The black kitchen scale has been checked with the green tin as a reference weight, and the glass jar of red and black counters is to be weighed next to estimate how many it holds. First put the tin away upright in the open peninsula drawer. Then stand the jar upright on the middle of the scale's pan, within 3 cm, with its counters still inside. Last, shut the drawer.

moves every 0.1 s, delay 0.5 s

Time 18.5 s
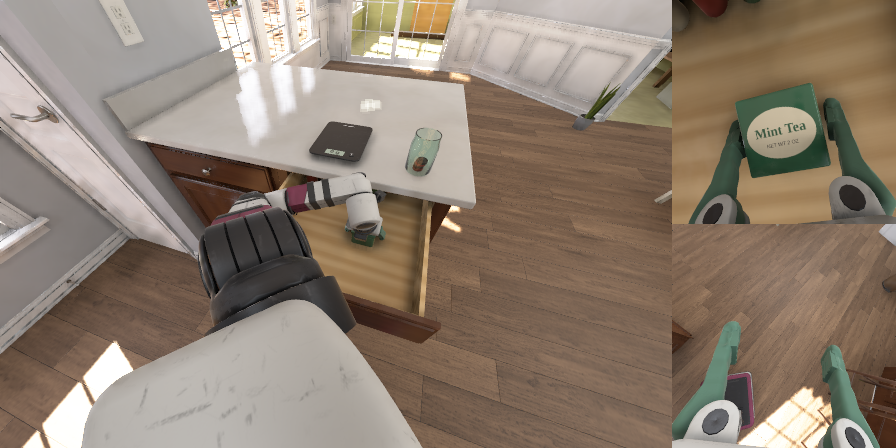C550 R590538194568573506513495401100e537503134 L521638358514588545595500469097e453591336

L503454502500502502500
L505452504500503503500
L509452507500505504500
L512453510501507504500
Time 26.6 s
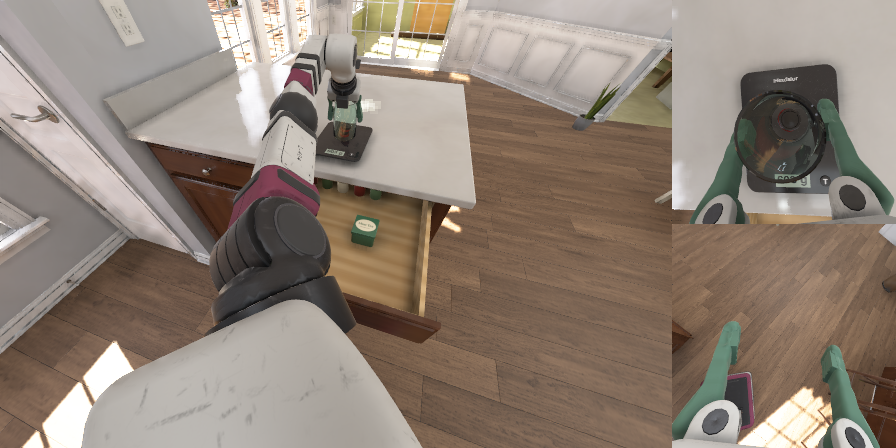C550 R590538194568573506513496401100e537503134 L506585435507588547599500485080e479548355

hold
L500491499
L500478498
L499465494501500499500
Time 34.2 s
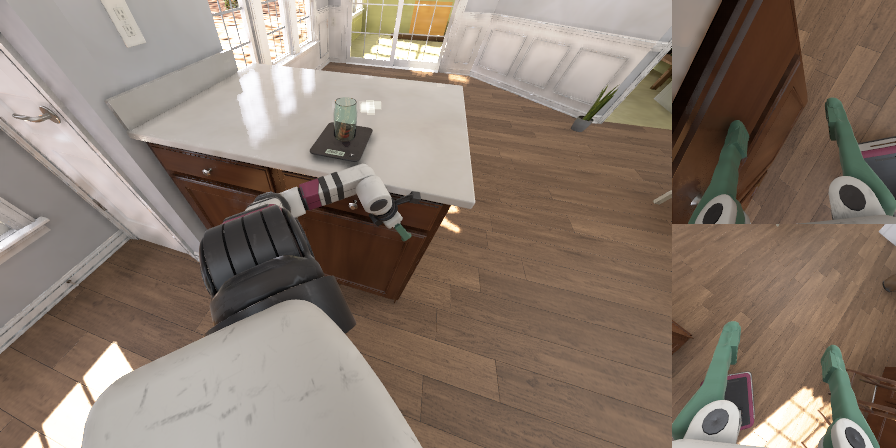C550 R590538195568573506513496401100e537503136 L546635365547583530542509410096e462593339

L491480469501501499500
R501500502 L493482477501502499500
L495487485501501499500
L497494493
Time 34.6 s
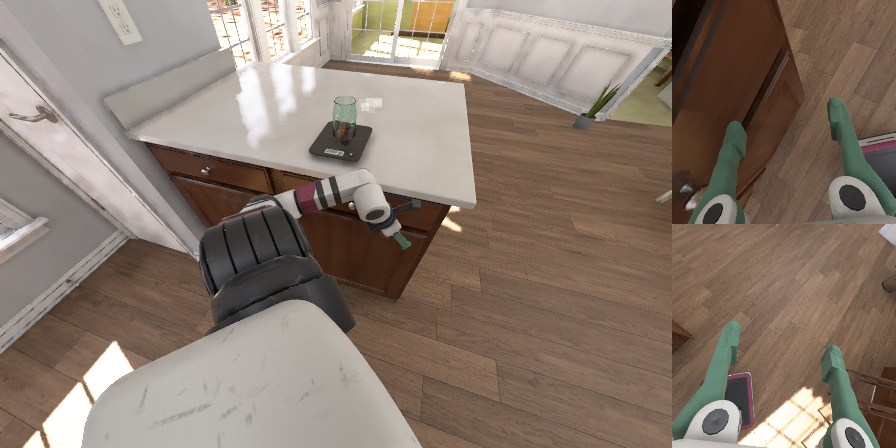C550 R590538194568573505513495401100e537503133 L543634354547583530541510409100e457593336

hold
L500500499
hold
hold
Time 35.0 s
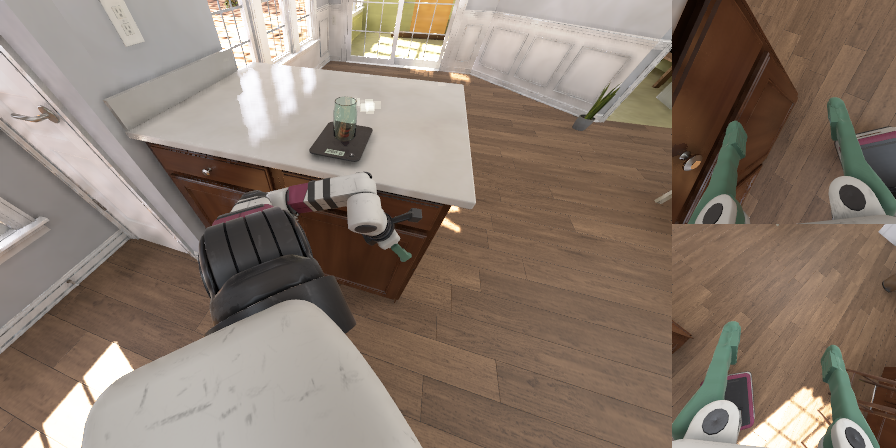C550 R590538194568573506513495401100e537503134 L539626341549582531539511409100e454590337

hold
hold
hold
hold
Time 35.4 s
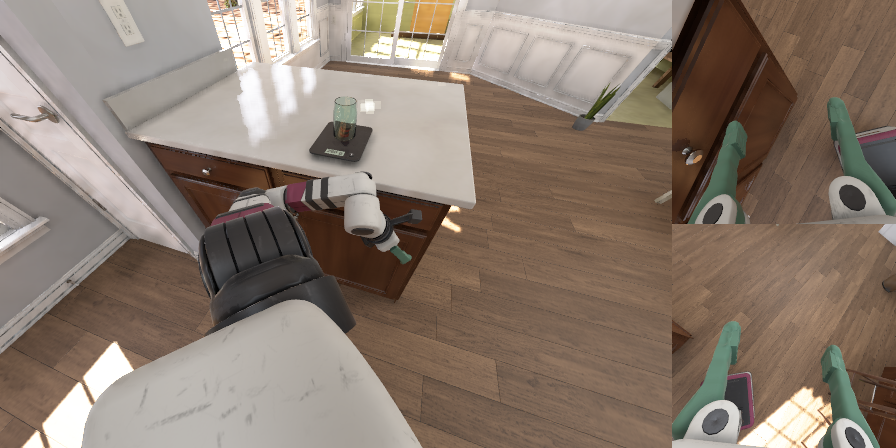C550 R590538194568573506513496401100e537503134 L538624339549581531539511409100e454589338

hold
hold
hold
hold
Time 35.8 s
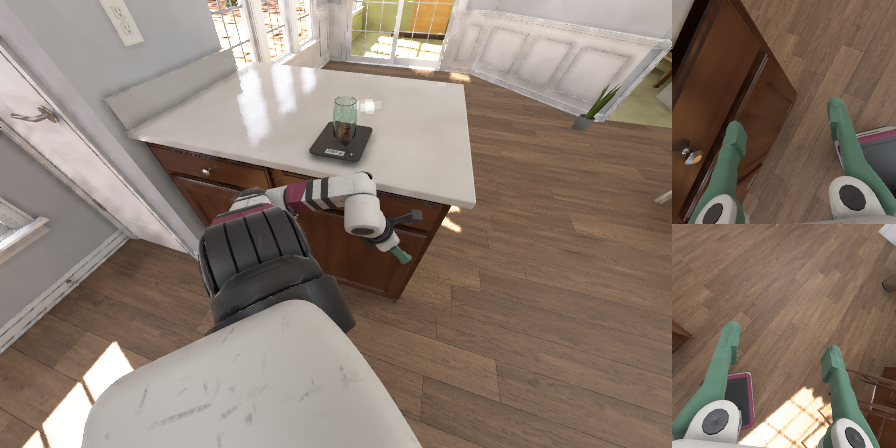C550 R590538194568573506513496401100e537503134 L538624339549581531539511409100e454589338

hold
hold
hold
hold
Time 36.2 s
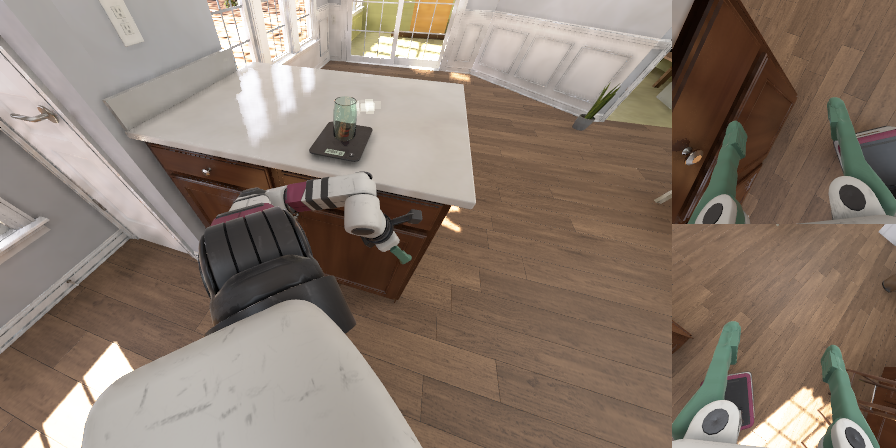C550 R590538194568573506513495401100e537503134 L538624339549581531539511409100e454589337

done
